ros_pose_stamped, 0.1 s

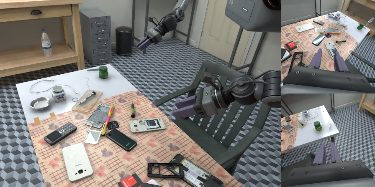R 453 -264 120, 77 29 -57, 35 -94 0, 20. L 349 330 144, 77 -28 -57, -34 -94 0, 40. Base. Camera 519 882 579, -6 -83 -56, -100 4 5
right_pose: {position: {x: 0.4533, y: -0.2642, z: 0.1196}, orientation: {x: -0.873, y: -0.157, z: -0.454, w: 0.083}}
right_gripper: {position: 0.0201}
left_pose: {position: {x: 0.3486, y: 0.3302, z: 0.1439}, orientation: {x: 0.874, y: -0.152, z: 0.455, w: 0.080}}
left_gripper: {position: 0.0400}
base: {forward: 0.0000, left: 0.0000, turn_left: 0.000}

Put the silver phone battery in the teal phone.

right_pose: {position: {x: 0.4538, y: -0.2646, z: 0.1201}, orientation: {x: -0.873, y: -0.157, z: -0.454, w: 0.083}}
left_pose: {position: {x: 0.3472, y: 0.3306, z: 0.1452}, orientation: {x: 0.873, y: -0.152, z: 0.456, w: 0.081}}
